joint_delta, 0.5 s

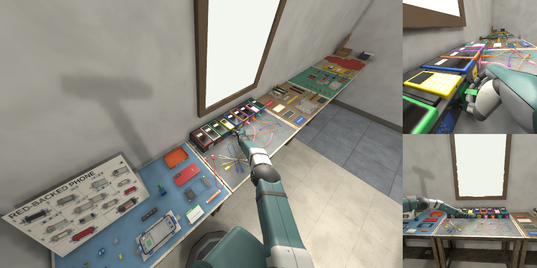R joints -46 88 40 -6 61, 622 624 20, -1 74 -67, 100 3 2, 2, tips 15 35 106, 18 61 110, 6 45 63. Torso joints 698. Base. Head 52 50. Camera -12 231 826, 40 51 -77, 79 -62 0

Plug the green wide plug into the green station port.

R502497506496503498t507526483i507473479m500500500 B500500501
